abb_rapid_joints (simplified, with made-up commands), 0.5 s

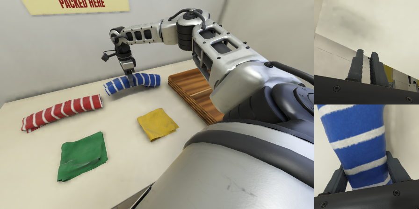R joints 104 36 -115 63 -72 81 -49, 566 -284 82, 0 0 -100, 96 -29 0, 60. L joints 114 79 -103 126 100 -96 46, 328 315 132, -1 0 -100, -3 -100 0, 14. Torso joints 328. Base. Head -43 46. Camera 99 -55 402, 51 -48 -72, -68 -73 0
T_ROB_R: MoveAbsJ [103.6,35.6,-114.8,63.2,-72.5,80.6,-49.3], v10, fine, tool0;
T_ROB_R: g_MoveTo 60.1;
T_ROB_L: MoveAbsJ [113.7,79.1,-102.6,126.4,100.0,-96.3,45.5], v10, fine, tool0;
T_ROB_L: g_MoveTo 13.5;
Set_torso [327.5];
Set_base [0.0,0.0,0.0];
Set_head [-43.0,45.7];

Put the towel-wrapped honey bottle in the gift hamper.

T_ROB_R: MoveAbsJ [105.0,35.5,-114.3,63.2,-72.2,82.2,-49.2], v30, fine, tool0;
T_ROB_R: g_MoveTo 50.5;
T_ROB_L: MoveAbsJ [113.7,79.2,-102.6,126.4,100.0,-96.3,45.5], v10, fine, tool0;
